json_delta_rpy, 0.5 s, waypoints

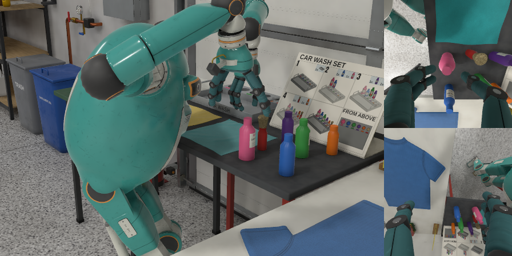R 289 -429 1114, 14 16 -98, -77 63 0, 126, tips 0 -75 146, 12 74 147, -12 74 147. L 337 -8 984, 0 0 -100, 79 61 0, 47, tips 0 34 145, 12 -31 146, -12 -31 146. Base. Camera 218 -1568 1468, -3 94 -34, 100 3 -1

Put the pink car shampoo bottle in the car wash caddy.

{"right": {"position": {"x": -0.1, "y": 0.3, "z": 0.2}}, "left": {"position": {"x": 2.5, "y": -3.7, "z": -9.1}, "rotation": {"roll": -0.2, "pitch": 0.0, "yaw": -0.3}, "grip": 0.36, "thumb": {"thumb_x": 0.0, "thumb_y": -3.7, "thumb_z": 0.6}, "index": {"index_x": 0.0, "index_y": 2.5, "index_z": 0.4}, "middle": {"middle_x": 0.0, "middle_y": 2.5, "middle_z": 0.4}}, "base": {"forward": -0.2, "left": 0.0, "turn_left": 0.0}}
